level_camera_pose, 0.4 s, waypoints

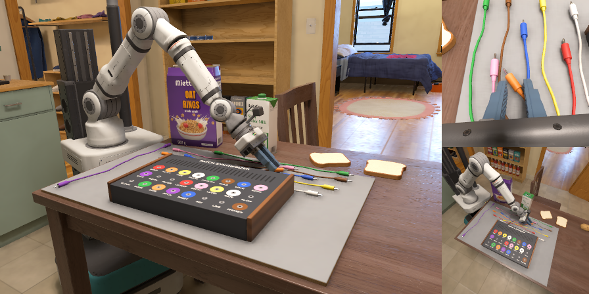R 144 366 956, 64 68 -35, -47 0 -88, 21. Base. Camera 392, -1 30 95, 100 3 0
R536591489564568465453500412021 B500500500

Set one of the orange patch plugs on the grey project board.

R534590489567566466459494409022
